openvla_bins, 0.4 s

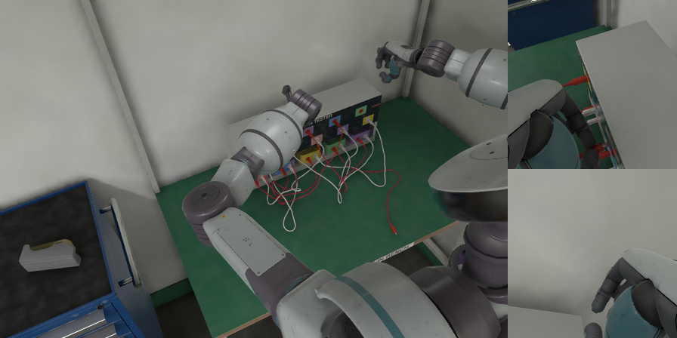R 429 -329 1451, -26 41 87, -12 -91 39, 6, tips 24 39 133, 26 78 135, 9 54 93. L 102 -66 1444, 29 25 92, 79 -61 -8, 0, tips 25 -45 133, 28 -68 136, 9 -56 78. Base. Camera 1190, -8 -68 -73

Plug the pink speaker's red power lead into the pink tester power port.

128 128 128 128 128 128 14 128 128 128 128 128 128 128 128 128 126 125 131 128 128 128 0 128 128 128 128 128 128 128 128 128 128 128 128
